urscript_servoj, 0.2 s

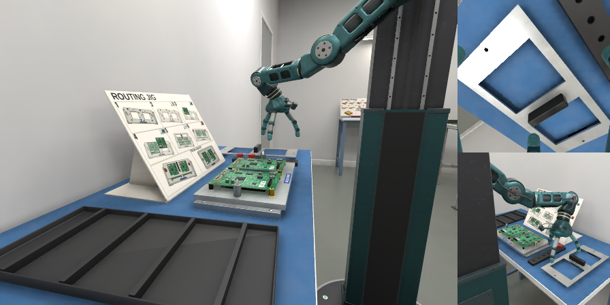R joints 107 42 43 -28 -114 -46, -102 -426 98, 0 0 -100, 41 -91 0, 148, tips 0 -88 150, 76 44 151, -76 44 151. Torso joints 833. Base. Camera 886 -221 232, -90 -39 -21, -39 92 -2
servoj([1.8685, 0.7348, 0.7450, -0.4848, -1.9907, -0.8051])
rq_move(0)
set_thumb([0.000, -0.088, 0.150])
set_index([0.076, 0.044, 0.151])
set_middle([-0.076, 0.044, 0.151])
set_torso([0.833])
set_base([0.000, 0.000, 0.0000])

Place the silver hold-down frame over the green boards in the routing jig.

servoj([1.8638, 0.7303, 0.7540, -0.4864, -1.9960, -0.8019])
set_index([0.077, 0.043, 0.151])
set_middle([-0.076, 0.044, 0.150])
set_base([-0.013, 0.000, 0.0060])
